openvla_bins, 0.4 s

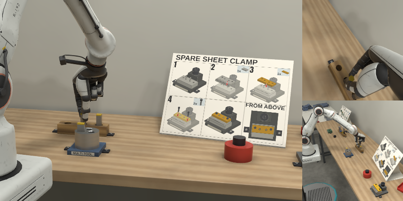R -229 45 1593, -2 97 22, -38 -21 90, 2, tips 21 49 177, 23 82 178, 10 62 92, -14 58 82, -31 59 74. Camera 479, 2 -97 -23

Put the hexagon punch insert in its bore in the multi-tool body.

128 122 128 128 128 128 0 128 128 128 128 128 128 128 130 127 128 129 127 128 128 128
